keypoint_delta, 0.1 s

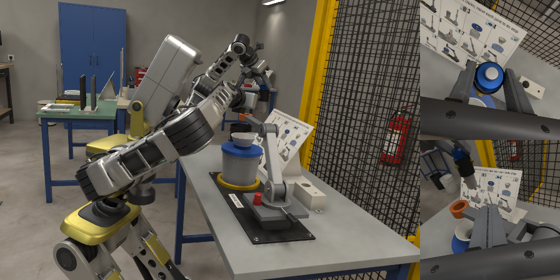R 164 159 1080, 55 21 81, 82 0 -57, 0. L 235 116 1288, 60 71 37, 53 -1 -85, 37. Base. Camera 538, 2 27 96, 100 -8 0

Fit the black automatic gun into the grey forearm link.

R500500500496500503505500497 L457490477479500533518499470 B500500500
